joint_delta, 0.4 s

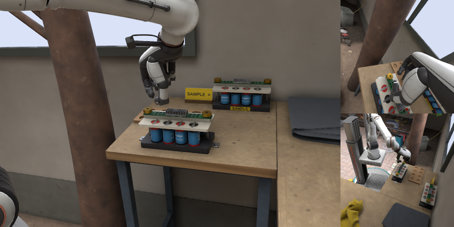R joints 51 3 102 16 85 -117, 467 -275 129, 3 2 -100, 88 48 4, 19, tips 24 38 155, 24 96 156, 9 62 105, -14 57 93, -31 55 85. Torso joints 363. Base. Camera -345 -410 438, 91 11 -39, 9 -99 -7

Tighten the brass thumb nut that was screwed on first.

R473542464451598373500i500500500m500500500r500500500l500500500 B500500500
